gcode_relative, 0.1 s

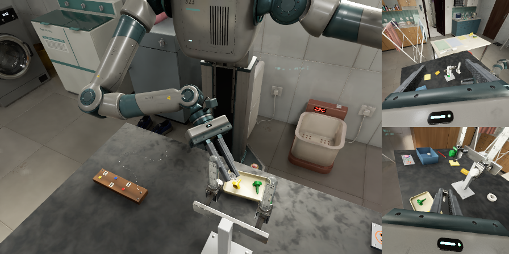R 488 207 920, 53 68 -51, 80 -60 2, 18. L 391 451 1381, 81 -41 -43, -40 -91 13, 128. Camera 895 314 1505, -64 -35 -68, -41 91 -7

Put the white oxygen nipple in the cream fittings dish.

T1 G91 G1 X-11.5 Y5.1 Z-5.6 A-2.8 B2.0 C1.9 S0.0
